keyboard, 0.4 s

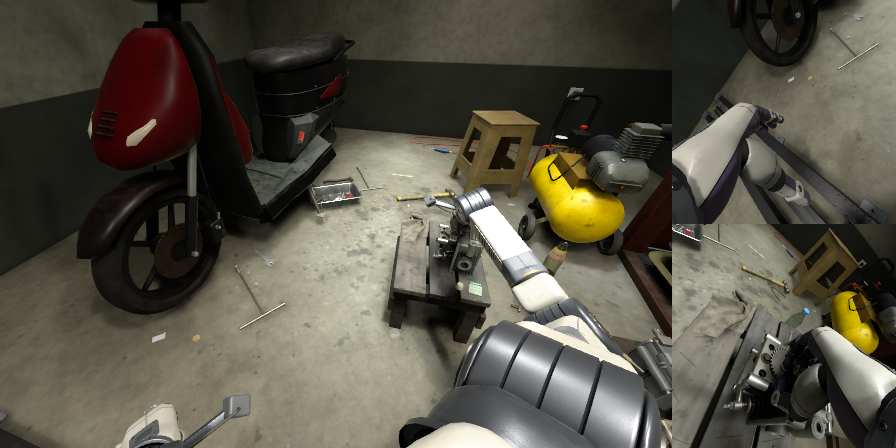R 367 549 689, 4 100 8, 41 -9 91, 5, tips 18 33 106, 18 62 108, 6 43 74, -9 41 66, -21 39 59. L -238 541 144, 0 100 0, 69 0 -72, 96, tips 15 12 123, 21 -106 124, 4 -106 125, -13 -107 122, -28 -104 102. Base. Camera 887, 0 59 81, 100 0 0

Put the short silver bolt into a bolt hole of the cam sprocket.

R> d2 r9 z3 thumb 0 -2 0 index -1 2 0
